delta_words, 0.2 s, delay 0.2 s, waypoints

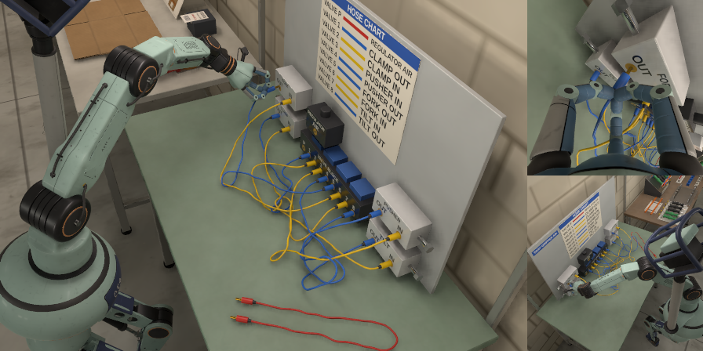R 3 953 1380, 72 68 14, 50 -37 -78, 1, tips 0 -9 133, 6 3 130, -7 7 134. Base. Camera 1105, 0 70 72, 100 0 0

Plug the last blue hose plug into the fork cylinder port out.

R right 7 down 4 near 2 tipaway 0 close 1t500506496i497499497m507493494 B500500500
